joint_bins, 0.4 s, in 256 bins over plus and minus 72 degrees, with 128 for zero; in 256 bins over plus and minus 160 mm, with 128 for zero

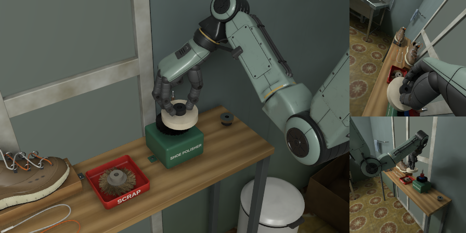R joints 9 13 105 37 -105 -62, 551 54 235, 0 0 -100, 37 93 0, 26, tips 20 33 149, 31 77 150, 8 79 149, -13 50 68. Torso joints 787. Camera -111 525 827, 65 -45 -61, -58 -82 -2

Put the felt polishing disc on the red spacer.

132 147 112 129 126 129 25 128 128 128 128 128 128 128 128 128 128 130 127 128
